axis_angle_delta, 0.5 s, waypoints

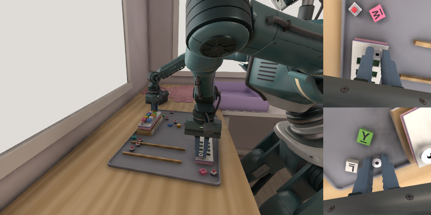R 527 -309 18, -1 1 -100, 36 93 0, 15. L 306 94 43, -1 0 -100, 98 -18 -1, 14. Base. Camera 376 629 390, 11 -94 -33, -99 -12 0

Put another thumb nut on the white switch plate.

right position: 0.0 0.0 0.0; rotation: -0.16 -0.99 -0.01 0.1; gripper: 0.9
left position: 0.1 0.2 0.0; rotation: 0.00 0.00 -1.00 67.4; gripper: 0.4
base: 0.0 0.0 0.0
